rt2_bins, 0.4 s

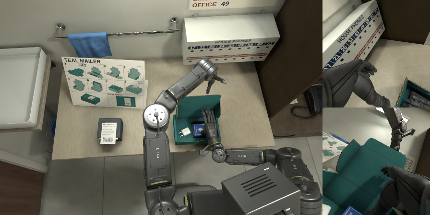R 492 -21 894, 77 26 -59, 61 -1 79, 81, tips 13 -30 90, 18 110 89, 3 111 91, -11 111 88, -26 105 69. L 604 -53 1067, -31 1 -95, -85 46 28, 70, tips 13 2 104, 18 -81 105, 4 -81 106, -10 -81 102, -24 -82 89. Base. Camera 98 213 2052, 39 -3 -92, -8 -100 -1

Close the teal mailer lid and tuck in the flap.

0 129 128 127 128 128 128 0 128 127 127 128 128 128 128 128 128 128 128 128 128 128 128 108 128 127 129 133 128 32 128 128 128 128 128 128 128 128 128 128 128 128 128 128 128 128 128 128
